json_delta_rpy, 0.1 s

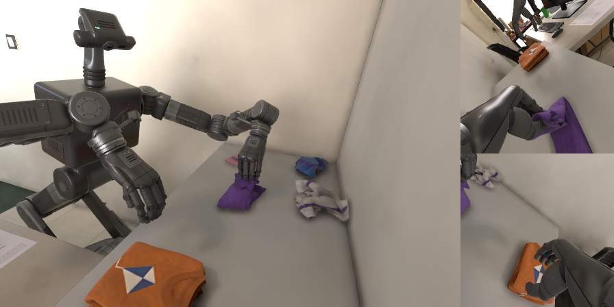R 478 -231 963, 0 0 -100, 100 8 0, 50, tips 15 14 124, 21 79 125, 4 79 125, -12 79 122, -28 81 110. L 570 120 913, 0 0 -100, -8 100 0, 2, tips 16 -30 125, 25 -47 125, 3 -49 127, -12 -47 122, -28 -49 109. Base. Camera 827 -562 1304, -38 83 -40, 89 45 9

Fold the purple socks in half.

{"left": {"position": {"x": 0.1, "y": 5.8, "z": -2.0}, "rotation": {"roll": 0.0, "pitch": 0.0, "yaw": -1.3}, "grip": 0.00}}
